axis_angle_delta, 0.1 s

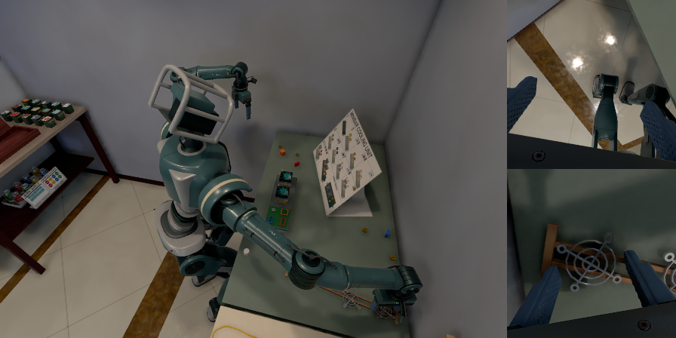R 378 -685 27, -1 -1 -100, -88 48 0, 67. L 385 288 280, 0 0 -100, 0 -100 0, 110. Base. Camera -154 -761 1011, 35 63 -69, 86 -51 -2

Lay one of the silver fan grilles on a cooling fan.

right position: 0.0 0.0 -0.6
left position: 0.0 0.0 0.0
base: 0.0 0.0 0.0
